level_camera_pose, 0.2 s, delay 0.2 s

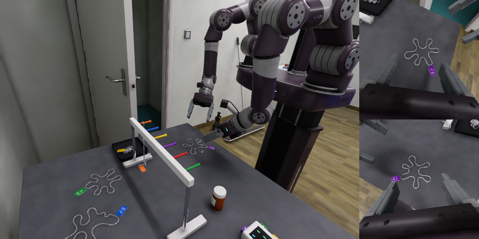R 115 382 804, -24 70 -67, -94 1 35, 86. L 158 382 649, -55 69 47, 65 -1 76, 86. Base. Camera 1292, 3 44 90, 100 -6 0
R529595451476570433406501535086 L539596412445569547565499576086 B500500500

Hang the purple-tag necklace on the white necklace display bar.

R530602447478570432405501532031 L529602419447569550568499574035
